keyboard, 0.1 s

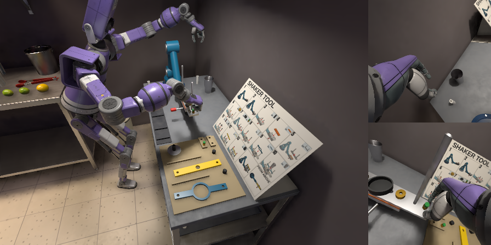R 48 623 822, -2 99 16, 97 -2 24, 16, tips 15 25 124, 15 68 126, 6 43 73, -10 40 66. L 98 435 1406, 0 100 0, -98 0 19, 20, tips 16 -22 124, 15 -72 126, 6 -43 74, -10 -40 66. Base. Camera 796, -1 65 76, 100 1 0

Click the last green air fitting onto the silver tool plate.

R> d7 f8 s14 k3 l1
